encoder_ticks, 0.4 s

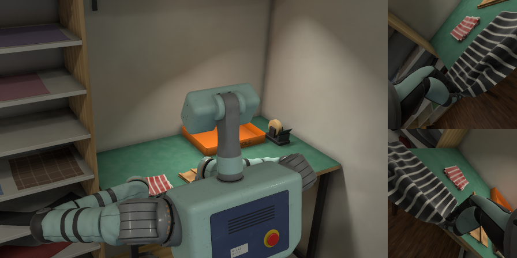R joints 55 48 -56 125 70 -112 114, 448 -121 54, -10 0 -99, 99 -1 -10, 0, tips 11 28 104, 17 37 104, 4 38 104. L joints 62 52 -66 125 69 -105 117, 446 120 53, -11 0 -99, -99 1 11, 0, tips 12 -28 104, 17 -39 104, 3 -43 103. Torso joints 196. Base. Camera -703 543 1013, 78 -44 -44, -48 -88 2
2670,2596,1409,3471,2840,769,3346,0,11,28,104,17,37,104,4,38,104,2757,2641,1302,3475,2836,852,3377,0,12,-28,104,17,-39,104,3,-43,103,196,0,0,2048

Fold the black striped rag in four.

2648,2599,1397,3497,2820,765,3365,0,14,44,98,16,28,100,4,36,102,2740,2640,1289,3500,2819,836,3404,0,14,-42,99,16,-28,99,4,-43,102,196,0,0,2048
